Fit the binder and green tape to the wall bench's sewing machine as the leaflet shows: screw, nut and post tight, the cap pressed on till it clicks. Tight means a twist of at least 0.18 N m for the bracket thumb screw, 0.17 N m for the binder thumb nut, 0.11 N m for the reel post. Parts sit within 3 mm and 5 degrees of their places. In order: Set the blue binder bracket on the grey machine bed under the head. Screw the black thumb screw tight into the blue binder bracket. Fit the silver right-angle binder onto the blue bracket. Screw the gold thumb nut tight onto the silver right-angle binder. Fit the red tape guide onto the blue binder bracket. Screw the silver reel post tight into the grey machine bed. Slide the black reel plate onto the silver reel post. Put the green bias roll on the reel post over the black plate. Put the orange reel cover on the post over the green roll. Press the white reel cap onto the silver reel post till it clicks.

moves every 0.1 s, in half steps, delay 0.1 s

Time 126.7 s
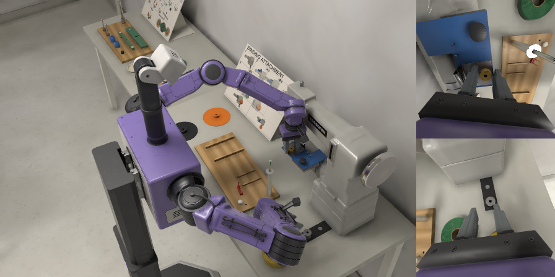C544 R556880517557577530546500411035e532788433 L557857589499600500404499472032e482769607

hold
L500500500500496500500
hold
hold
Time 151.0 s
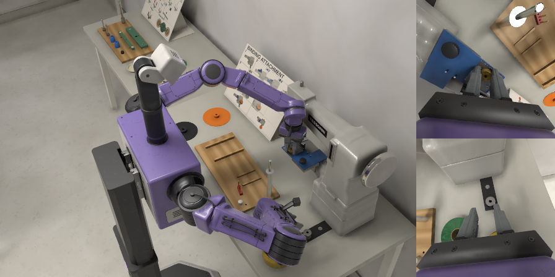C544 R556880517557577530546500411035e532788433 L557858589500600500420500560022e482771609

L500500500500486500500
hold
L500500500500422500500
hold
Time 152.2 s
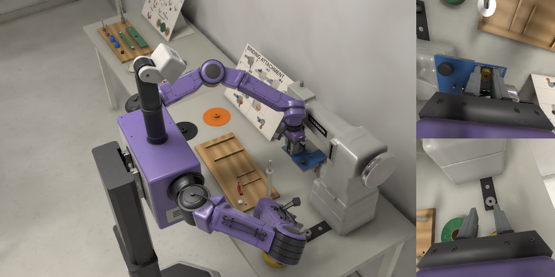C544 R556880517557577530546500411035e532788433 L557858589500600500456500590023e482772610

hold
hold
hold
hold
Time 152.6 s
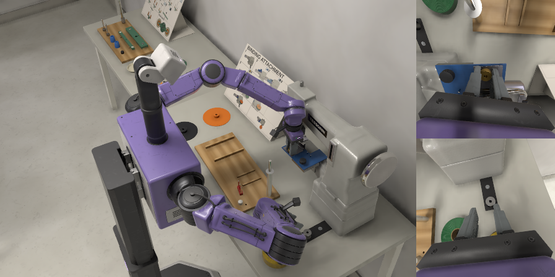C544 R556880517557577530546500411035e532788433 L557858589500600500470500596022e482772610

L500500500500500500510
hold
hold
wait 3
L497498501500450500500
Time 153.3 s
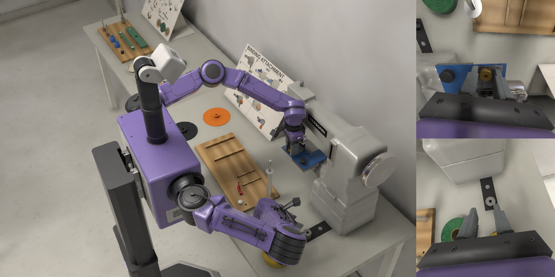C544 R556880517557577530546500411035e532788433 L557858589500600500471500596032e482772610

L497498501500402500500
L499498502500362500500
L500500500500352500500e502492490
L500500500500348500500
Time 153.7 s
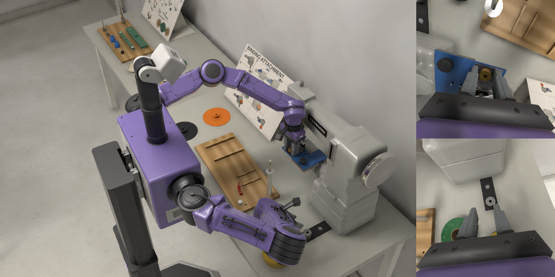C544 R556880517557577530546500411035e532788433 L557858589500600500434500575032e482771610

L500500500500346500500
L501498498500346500500
L500498500501354498500e501488489
L500498500501396498500
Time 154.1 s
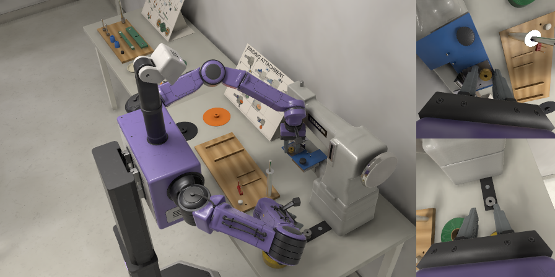C544 R556880517557577530546500411035e532788433 L557858589500600500400500496032e482770608

hold
L500500500500480500500
hold
hold
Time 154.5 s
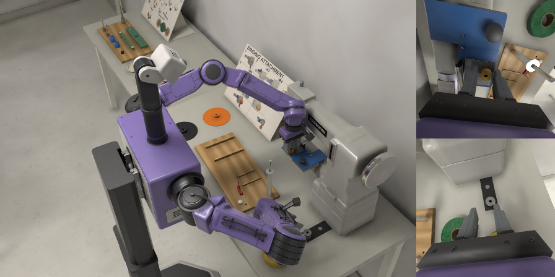C544 R556880517557577530546500411035e532788433 L557857589500600501412501453032e482769607

hold
L498500499500550500467
L498500499500598500500
L500500500500636500500
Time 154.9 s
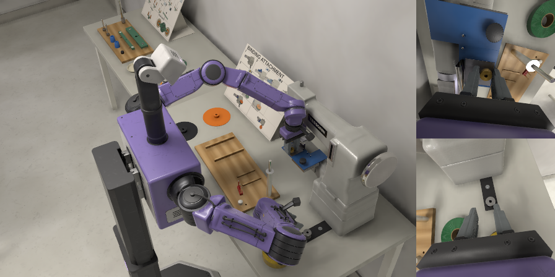C544 R556880517557577530546500411035e532788433 L557857589500600501410500456023e482769607

L500500500499640502500
L500500500500496500500
hold
hold
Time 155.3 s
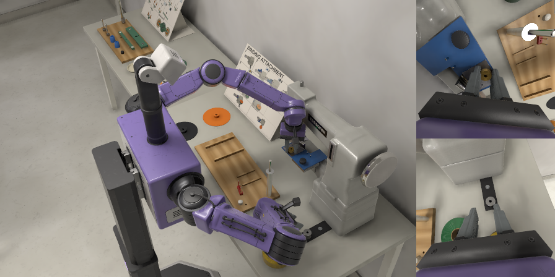C544 R556880517557577530546500411035e532788433 L557857589500600500402500519023e482771609

hold
hold
L500500500500518500500
L500500500500542500500
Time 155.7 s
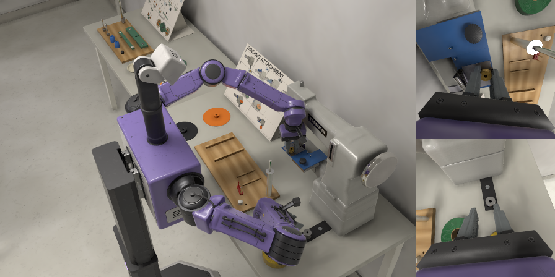C544 R556880517557577530546500411035e532788433 L557857588500600501400500490023e482770609

L500500500500560500500
L500500500500568500500e501498498
L500500500500568500500
L499500502500564500500
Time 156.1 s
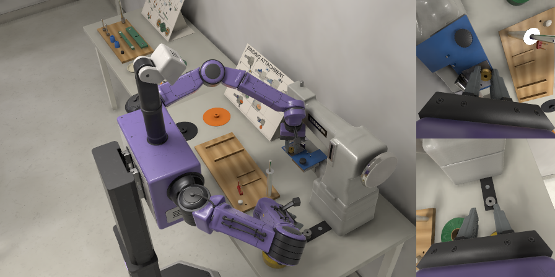C544 R556880517557577530546500411035e532788433 L557857588500600501402500517023e482771609

L500500500500544500500
L500500500500526500500
hold
hold
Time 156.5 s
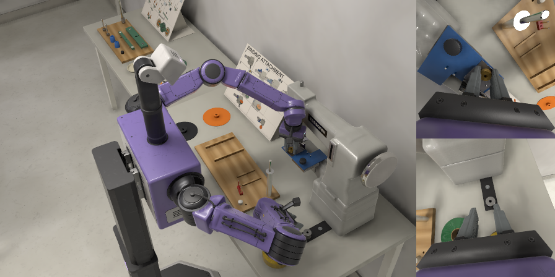C544 R556880517557577530546500411035e532788433 L557857589501600501410500544023e482771609

hold
L500500500500502500510
L500500500500500500509
hold
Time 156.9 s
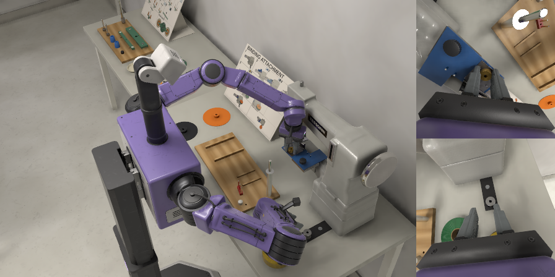C544 R556880517557577530546500411035e532788433 L557857588501600500411500546033e482771609

hold
hold
hold
L498478499500500500526
L495458497501498498500
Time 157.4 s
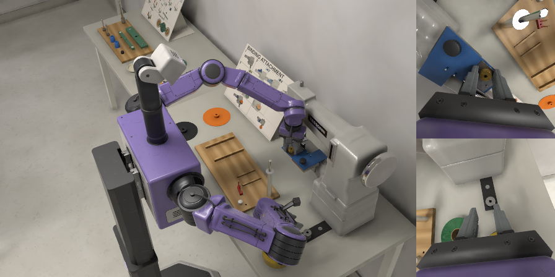C544 R556880517557577530546500411035e532788433 L557857588500600501411500545032e482771609

L485448491503486493500
L467456480507472485500
L448476474506452477500
L432494471505436469500
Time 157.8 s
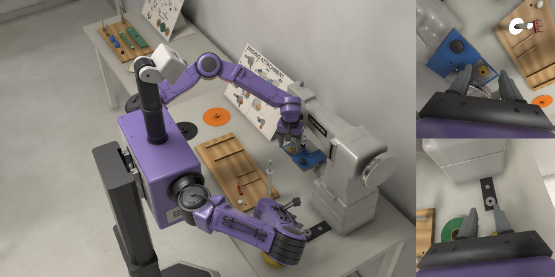C544 R556881517557577530546500411035e532788433 L554850587506600503407504537058e479764611

L426512475498424466500
L425522481493420464500e458436505
L427534486486418463500e467444496
L429540487484418464500e477452483
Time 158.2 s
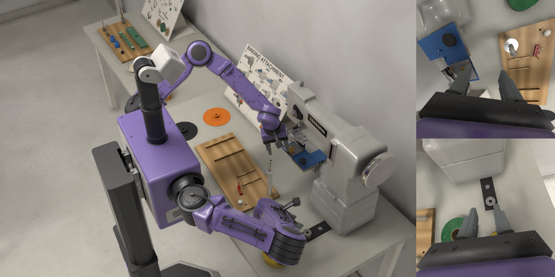C544 R556880517557577530546500411035e532788433 L543852583523597509403524496058e472753615

L432546486479420464500e488468479
L433550487477422463500e499486484
L436554486473422463500
L439554485467422461500
